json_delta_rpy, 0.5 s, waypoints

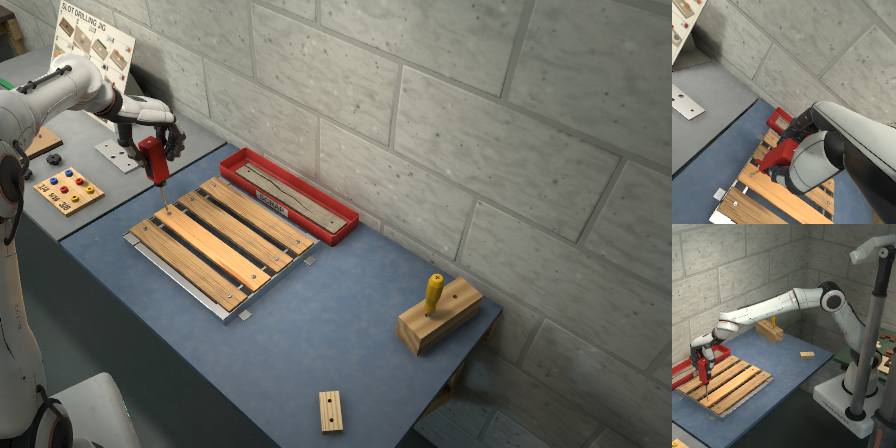R 441 611 1090, -1 0 -100, 93 37 -1, 36, tips 24 39 176, 30 96 179, 5 97 178, -18 89 173, -39 93 155. Base. Camera 251 -463 1875, 39 59 -71, 84 -54 2

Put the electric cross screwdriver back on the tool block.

{"arm": {"position": {"x": 49.6, "y": -43.0, "z": 23.6}, "rotation": {"roll": -0.1, "pitch": 0.0, "yaw": -3.7}, "grip": 0.15, "thumb": {"thumb_x": 4.3, "thumb_y": 35.0, "thumb_z": -12.0}, "index": {"index_x": -1.2, "index_y": -23.3, "index_z": -7.1}, "middle": {"middle_x": 1.2, "middle_y": -10.8, "middle_z": -3.9}, "little": {"little_x": 0.2, "little_y": 0.4, "little_z": 0.0}}}
